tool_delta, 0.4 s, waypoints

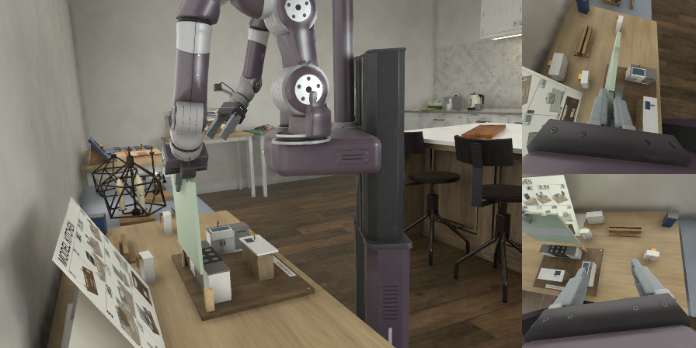R -152 120 1367, -54 74 -40, -60 0 80, 77. L -202 200 980, -25 74 63, 93 0 37, 12. Base. Camera 1276, -1 19 98, 100 5 0

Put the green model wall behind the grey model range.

R500501501500500500500 L485501511500499501488 B500500500
